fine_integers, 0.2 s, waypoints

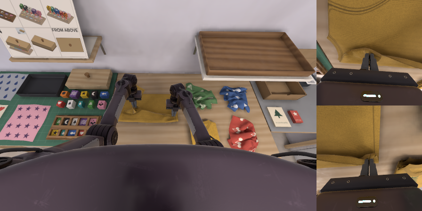R 453 -103 846, -28 0 -96, -1 -100 0, 3. L 510 164 859, -29 0 -96, -1 -100 0, 3. Base. Head 0 62. Camera 121 1 1603, 47 0 -88, 0 -100 0
45267,-10309,84649,-31064,130,4486,288,50966,16418,85935,-31042,85,4571,329,0,0,0,24,10822

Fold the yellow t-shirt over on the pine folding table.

45535,-10280,84047,-30983,132,5047,0,51366,16434,84599,-30957,87,5132,0,8,13,0,30,10822
